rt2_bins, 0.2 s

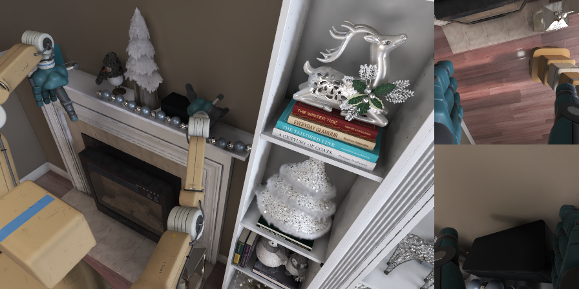R 807 202 1446, 78 57 -24, 33 -71 -63, 156, tips 0 -96 181, 43 93 184, 14 93 184, -14 93 184, -43 93 184. L 377 615 1431, 0 0 -100, 0 -100 0, 156, tips 0 97 180, 43 -93 183, 14 -93 183, -14 -93 183, -43 -93 183. Camera 13 -455 2107, 61 44 -66, 63 -77 8

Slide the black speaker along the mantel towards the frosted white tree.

0 128 128 128 128 128 128 0 128 128 128 128 128 128 128 128 128 128 128 128 128 128 128 128 128 128 128 128 128 0 128 128 128 128 128 128 128 128 128 128 128 128 128 128 128
